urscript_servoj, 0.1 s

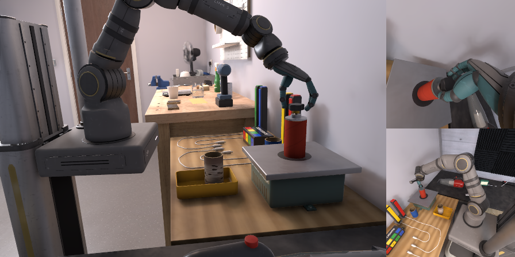R joints 21 25 24 95 -47 39 62, 578 -57 241, -2 0 -100, 84 -54 -2, 45, tips 12 11 104, 18 68 105, 3 69 106. Torso joints 559. Base. Camera 334 -767 365, -4 97 -24, 100 2 -5
servoj([0.3666, 0.4373, 0.4186, 1.6512, -0.8241, 0.6813, 1.0869])
rq_move(112)
set_thumb([0.012, 0.011, 0.104])
set_index([0.018, 0.068, 0.105])
set_middle([0.003, 0.069, 0.106])
set_torso([0.559])
set_base([0.000, 0.000, 0.0000])

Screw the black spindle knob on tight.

servoj([0.8522, 0.5332, 0.8491, 1.6817, -0.5171, 0.4912, 0.1284])
rq_move(111)
set_index([0.018, 0.069, 0.105])
set_middle([0.004, 0.068, 0.106])
set_base([0.000, 0.000, 0.0001])
